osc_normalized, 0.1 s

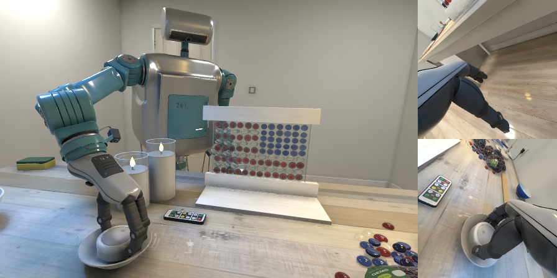R 626 -393 790, -4 -1 -100, 91 42 -4, 54, tips 15 12 124, 22 80 126, 4 81 125. L 340 120 652, 0 0 -100, -100 0 0, 96, tips 15 12 123, 21 -106 124, 4 -106 125. Camera 960 -453 1007, -81 56 -17, 57 82 2

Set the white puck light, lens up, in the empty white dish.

[0.001, -0.002, 0.005, 0.000, 0.000, 0.000, 0.17, 0.000, -0.041, 0.003, 0.003, 0.028, 0.003, -0.003, 0.019, 0.003, 0.000, 0.000, 0.000, 0.000, 0.000, 0.000, -1.00, 0.000, 0.000, 0.000, 0.000, 0.000, 0.000, 0.000, 0.000, 0.000]
